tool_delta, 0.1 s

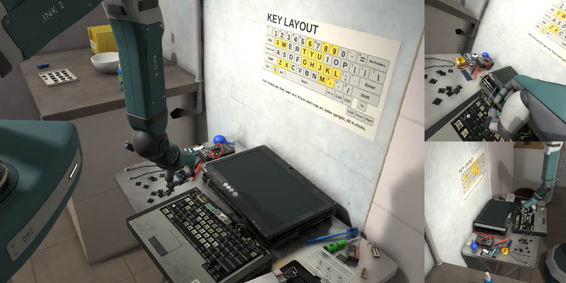R -86 573 743, -9 99 9, 65 -1 76, 5, tips 18 31 107, 18 60 109, 6 44 69. Base. Camera 695, 0 51 86, 100 0 0

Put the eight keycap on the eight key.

R445505495499498512497t500501499i500497499m500500500 B500500500
